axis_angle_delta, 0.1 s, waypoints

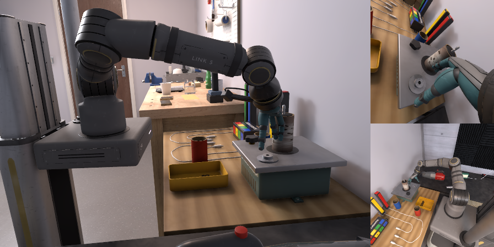R 520 -135 156, 0 0 -100, 62 78 0, 81, tips 13 -10 103, 17 88 104, 4 87 105. Base. Camera 334 -767 365, -4 97 -24, 100 2 -5

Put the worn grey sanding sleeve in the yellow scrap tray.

position: 0.0 0.0 0.6; rotation: 0.02 -0.10 -0.99 0.2; gripper: 7.9; thumb: 0.0 0.5 0.1; index: 0.0 -0.5 0.1; middle: 0.0 -0.5 0.0
base: 0.0 -0.1 0.0
